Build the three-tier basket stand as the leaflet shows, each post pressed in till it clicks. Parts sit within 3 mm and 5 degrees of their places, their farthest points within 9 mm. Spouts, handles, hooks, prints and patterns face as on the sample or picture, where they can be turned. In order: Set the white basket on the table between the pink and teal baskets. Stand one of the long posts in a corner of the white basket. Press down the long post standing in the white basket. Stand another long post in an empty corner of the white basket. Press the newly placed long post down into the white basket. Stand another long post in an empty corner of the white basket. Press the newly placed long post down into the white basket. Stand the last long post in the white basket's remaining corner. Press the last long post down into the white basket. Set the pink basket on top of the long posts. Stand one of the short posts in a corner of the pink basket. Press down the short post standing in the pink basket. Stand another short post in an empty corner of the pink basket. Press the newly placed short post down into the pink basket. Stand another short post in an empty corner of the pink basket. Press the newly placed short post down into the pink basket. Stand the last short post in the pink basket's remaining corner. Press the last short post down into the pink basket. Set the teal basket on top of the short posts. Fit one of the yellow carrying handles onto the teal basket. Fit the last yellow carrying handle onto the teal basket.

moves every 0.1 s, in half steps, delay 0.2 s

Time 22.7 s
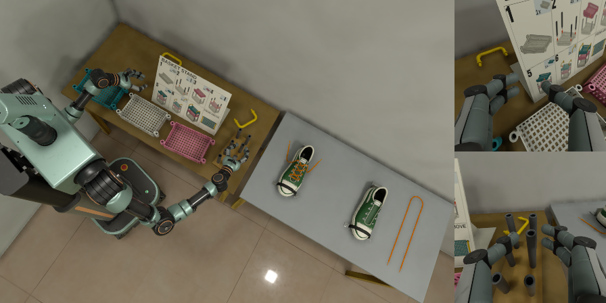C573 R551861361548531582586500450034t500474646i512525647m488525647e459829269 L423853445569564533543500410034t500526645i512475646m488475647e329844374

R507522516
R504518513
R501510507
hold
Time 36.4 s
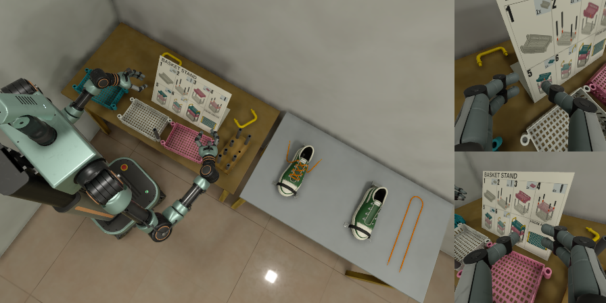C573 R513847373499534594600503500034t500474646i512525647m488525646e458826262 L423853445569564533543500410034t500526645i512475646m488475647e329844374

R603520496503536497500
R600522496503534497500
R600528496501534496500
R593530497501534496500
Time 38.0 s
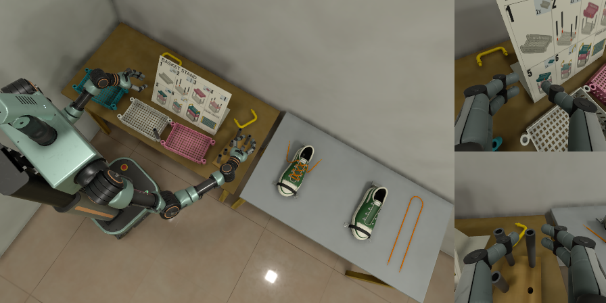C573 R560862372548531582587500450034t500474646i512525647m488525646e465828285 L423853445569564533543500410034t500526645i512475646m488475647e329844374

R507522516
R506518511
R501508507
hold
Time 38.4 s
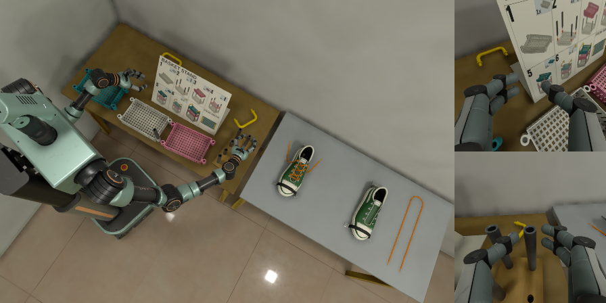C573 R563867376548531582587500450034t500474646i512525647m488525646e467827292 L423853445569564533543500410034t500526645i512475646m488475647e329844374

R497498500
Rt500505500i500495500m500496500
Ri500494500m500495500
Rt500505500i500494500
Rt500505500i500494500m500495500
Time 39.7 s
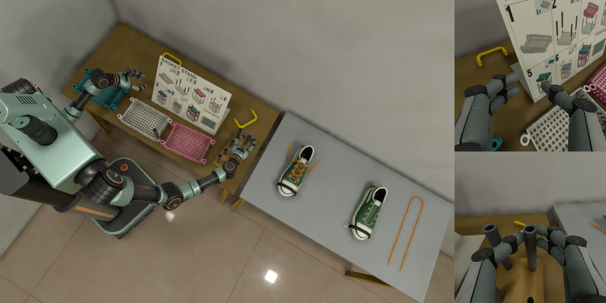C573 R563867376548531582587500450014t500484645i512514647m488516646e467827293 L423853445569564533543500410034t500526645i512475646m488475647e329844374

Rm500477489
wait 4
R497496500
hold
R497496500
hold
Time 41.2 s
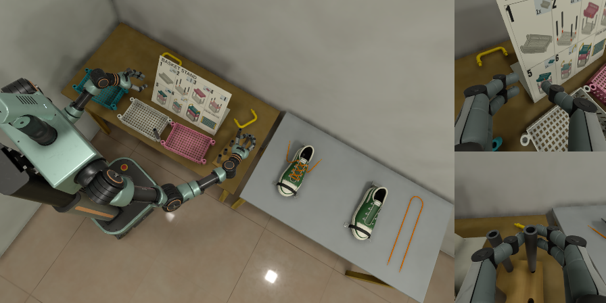C573 R562861376547531582587500450012t500486644i512514646m488515646e466827288 L423853445569564533543500410034t500526645i512475646m488475647e329844374

R456418468500474500500
R438420469499466499500
R421432478499462499500
R407452492499462501500t500527485
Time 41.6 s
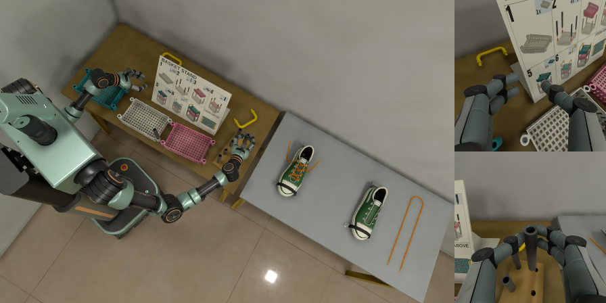C573 R555845371534532588593500464012t500486644i512514646m488515646e468823273 L423853445569564533543500410034t500526645i512475646m488475647e329844374

R400474504499464501500
R395490517500466500500
R395502526499470499500
R397510533500474500500
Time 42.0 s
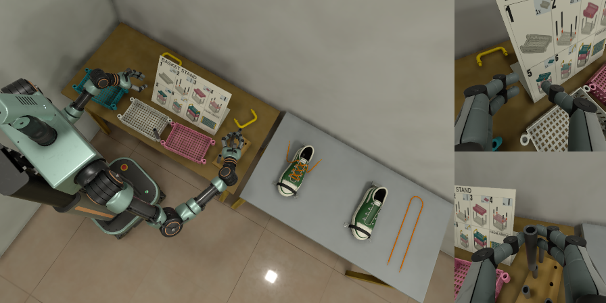C573 R534836370509533594600499491012t500486644i512514646m488515646e467821264 L423853445569564533543500410034t500526645i512475646m488475647e329844374

R400514536500476500500
R403518538497478500500
R403520541497478500500
R405520541500480500500
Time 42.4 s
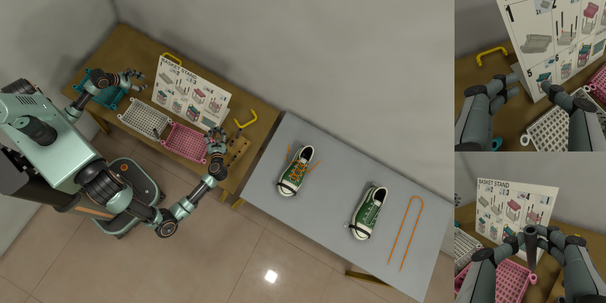C573 R511840377491534594600499510012t500486644i512514646m488515646e459828267 L423853445569564533543500410034t500526646i512475646m488475647e329844374

R407522543500482500500
R407522545499482501500
R407522548497482500500
R405520550499484499500
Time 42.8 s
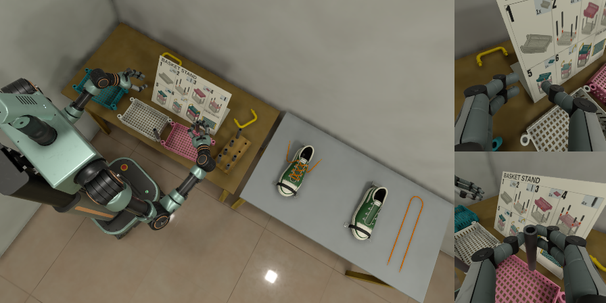C573 R490845387478535591597499524012t500486644i512514646m488515646e448836277 L423853445569564533543500410034t500526645i512475646m488475647e329844374

R410520548500484500500
R411520547500484500500
R418518543499486501500
R436514533497490500500
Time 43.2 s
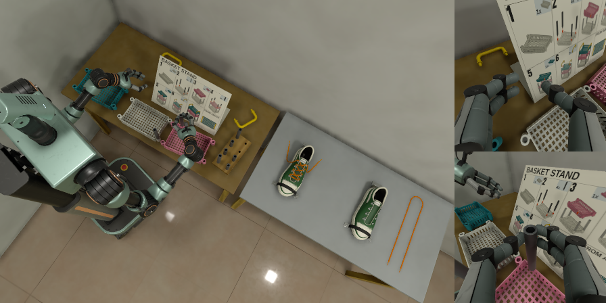C573 R470850398467535587593499536012t500486644i512514646m488515646e433842292 L423853445569564533543500410034t500526645i512475646m488475647e329844374

R456510524499494499500
R479504510500496500500
hold
R500498497
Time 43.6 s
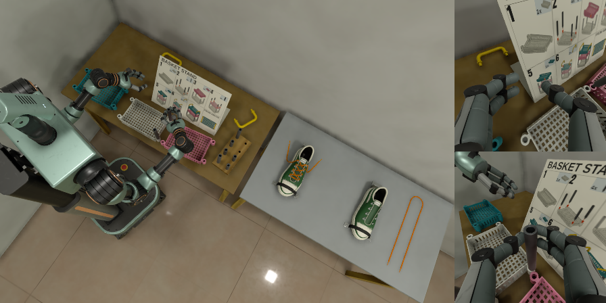C573 R457853405461536585591500542012t500486644i512514646m488515646e424843299 L423853445569564533543500410034t500526645i512475646m488475647e329844374

hold
Rt500527486m500476488
hold
hold
R500500497
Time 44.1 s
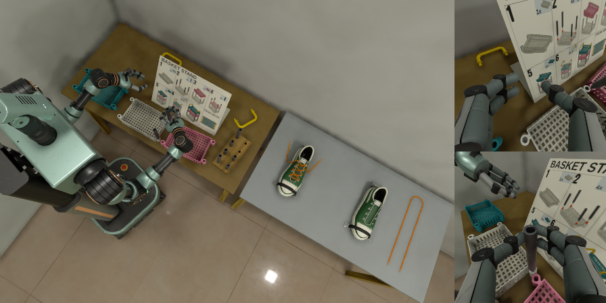C573 R457853405460536585591500542012t500485644i512514646m488515646e424843299 L423853445569564533543500410034t500526645i512475646m488475647e329844374

hold
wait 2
R497506503501500499500
R494512506504500499500
R496512504
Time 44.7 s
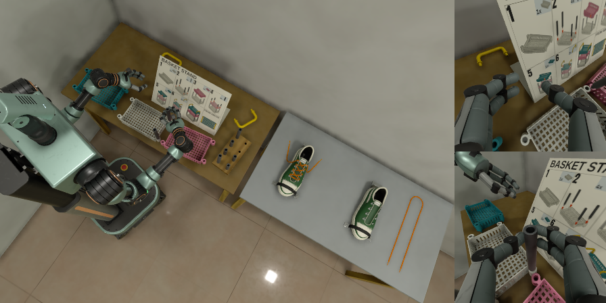C573 R457853404461536585591500542012t500485644i512514646m488515646e424843300 L423853445569564533543500410034t500526645i512475646m488475647e329844374

R497510500
R499510499
R499510499
R499514499
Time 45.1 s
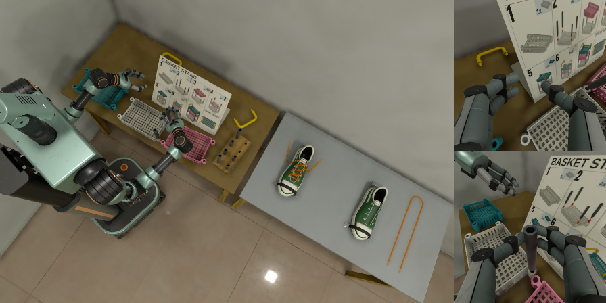C573 R457856405461535585591499542012t500485644i512514646m488515646e423843300 L423853445569564533543500410034t500526645i512475646m488475647e329844374

R499518499
R497520497
R499520496
R499518496
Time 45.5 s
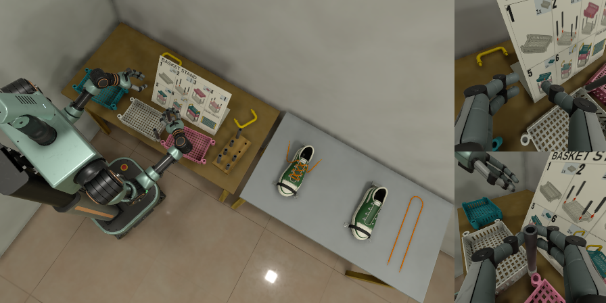C573 R456860405461534585591499542012t500485644i512514646m488515646e423843299 L423853445569564533543500410034t500526645i512475646m488475647e329844374

hold
hold
hold
R499506499
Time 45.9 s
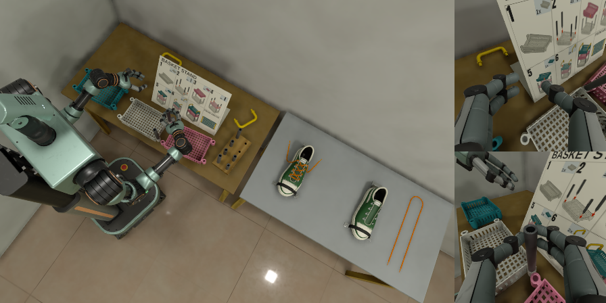C573 R457861405461533586591498542012t500486644i512514646m488515646e423843299 L423853445569564533543500410034t500526645i512475646m488475647e329844374

R499498499t500520491i500481492m500482492
R499496499t500507498i500493498m500493498
Rt500499500i500501500m500501500
Rt500498500i500502500m500502500
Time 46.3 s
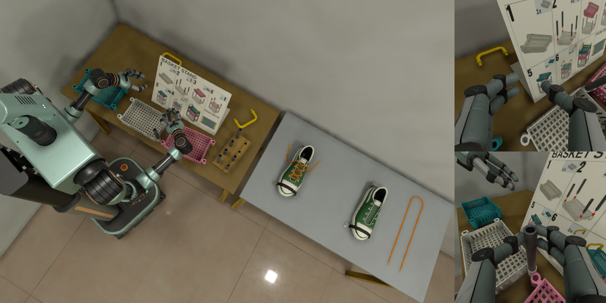C573 R457860405461535585591499542013t500485645i512514647m488516646e423843299 L423853445569564533543500410034t500526645i512475646m488475647e329844374

Rt500497500i500503500m500503500
Ri500503500m500503500
hold
Rt500499500i500503500m500501500
Rt500498500
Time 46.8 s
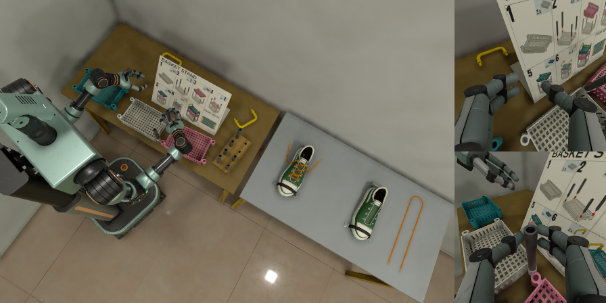C573 R456860405461535585591499542021t500481645i512519647m488520646e423843299 L423853445569564533543500410034t500526645i512475646m488475647e329844374

Rt500498500m500501500
R499494499t500498500
R499476499
R499458499
R497448497
R492448494
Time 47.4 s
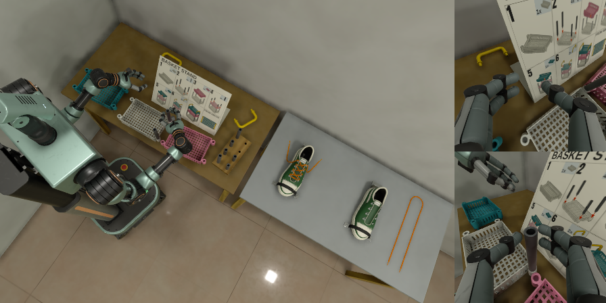C573 R456856405461535585591499542025t500479645i512520647m488521646e423843300 L423853445569564533543500410034t500526645i512475646m488475647e329844374

R480468492
R472488489
R480504492
R492514494t500499500
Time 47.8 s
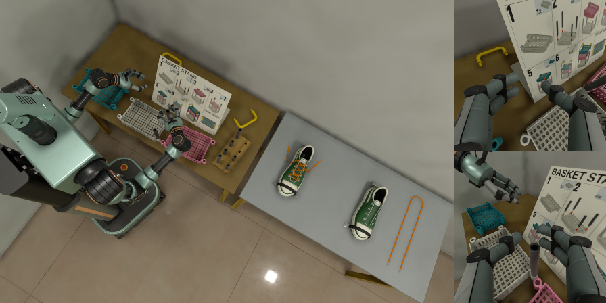C573 R454849404461535585591499542025t500479645i512520647m488521646e420843299 L423853445569564533543500410034t500526646i512475646m488475647e329844374

R499518499
R500520497
R499522496
R497528494i500501500m500501501
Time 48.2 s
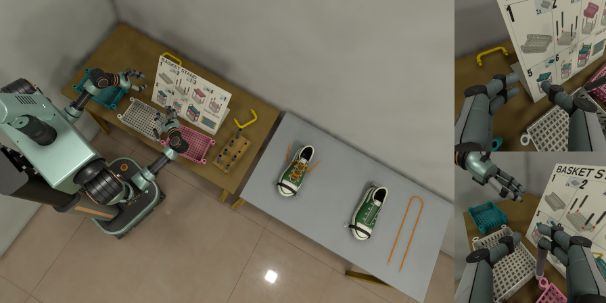C573 R452852404461534585591499542025t500478645i512520647m488521646e419843298 L423853445569564533543500410034t500526645i512475646m488475647e329844374

R496536493
R496544493
R497544494m500501502
Rm500501502
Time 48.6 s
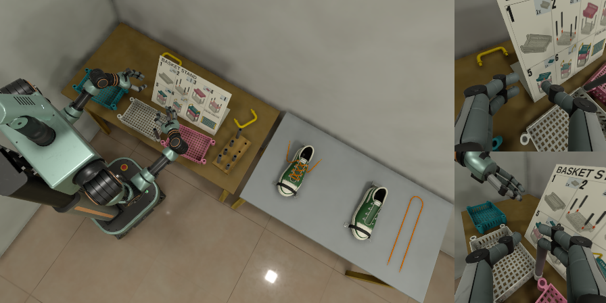C573 R452852403462532587591495542026t500478645i512521647m488521646e418843298 L422853444569564533543500410034t500526645i512475646m488475647e329843374

hold
hold
hold
hold
R499518499m500501503
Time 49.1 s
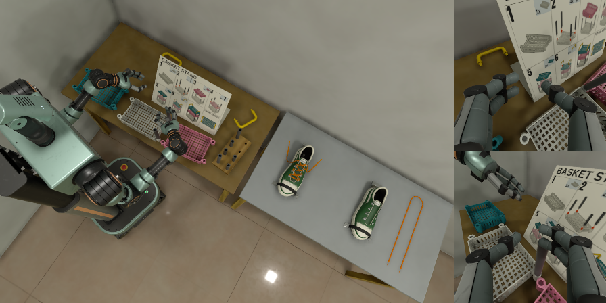C573 R452853403462532587591493542026t500478645i512521647m488521646e418844297 L422853444569564533543500410034t500526645i512475646m488475647e329844374

R503496500t500496501i500504500m500505503
R513476499493504507500m500505502
R528464489497510506500t500497500m500506501
R554474472500518503500m500503500
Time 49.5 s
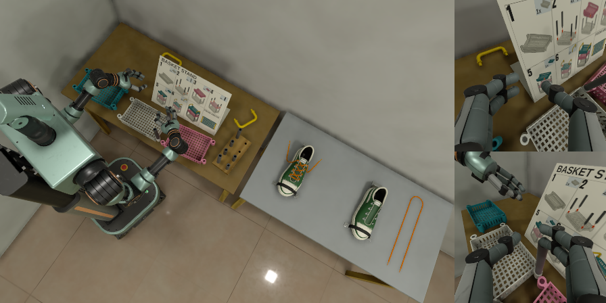C573 R454849403463535586592498540033t500475646i512524647m488525648e419844298 L423854445569564533543500410034t500526645i512475646m488475647e329844374

R578494459501524501500m500500499
R593502457503524500500m500499498
R599504460503524500500
R600502464501524501500m500499499
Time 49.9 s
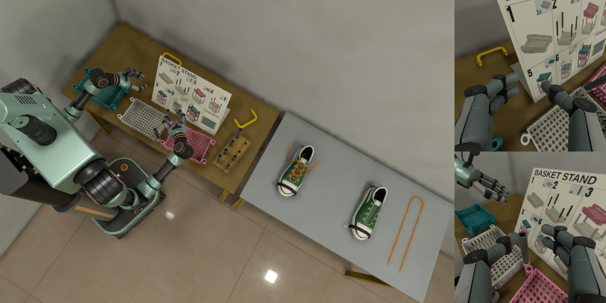C573 R469848396476534591596498527034t500474645i512525647m488526647e430843286 L423853445569564533543500410034t500526645i512475646m488475647e329844374

R599502469501522501500
R600500470503520500500
R599500471501520499500
R600504473501522499500
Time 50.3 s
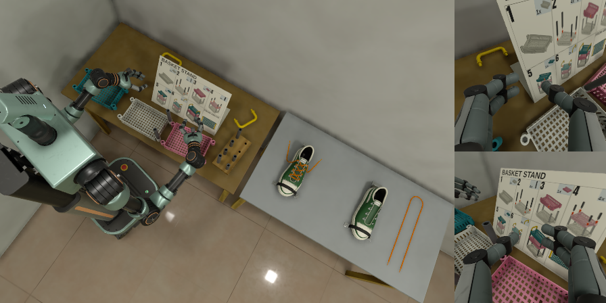C573 R492849389490533594599499511034t500474645i512525647m488525647e444838276 L423853445569564533543500410034t500526646i512475646m488475647e329844374

R602504474501522501500
R599506477501520501500
R599508480501522499500
R598514481501524499500
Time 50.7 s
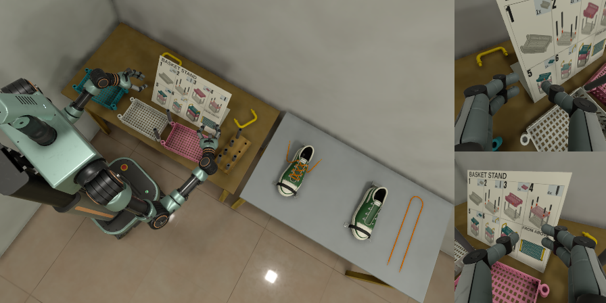C573 R516850383505532595600500495034t500474645i512525647m488525647e455833274 L423853445569564533543500410034t500526645i512475646m488475647e329844374

R598518484500524500500
R593524488500524500500
R583528493501526499500
R559528497500522500500
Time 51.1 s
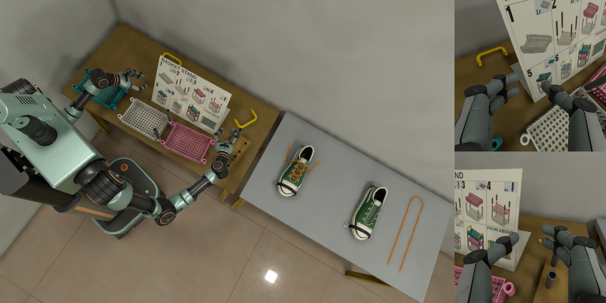C573 R538854380521531593597500478034t500474645i512525647m488525647e461830279 L423853445569564533543500410034t500526645i512475646m488475647e329844374

R540522500500516500500
R520510500
R504502499500504500500
R497498500
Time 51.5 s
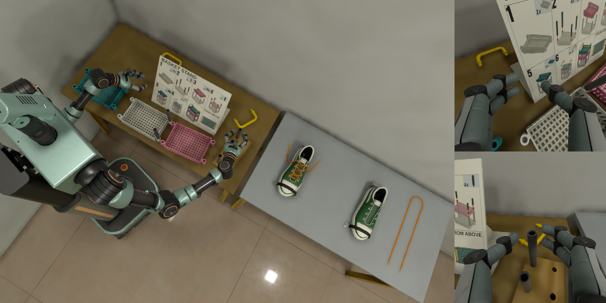C573 R549859379532531590594500466034t500474645i512525647m488525647e463829285 L423853445569564533543500410034t500526646i512475646m488475647e329844374

hold
R499500501
R499508507
R500516514
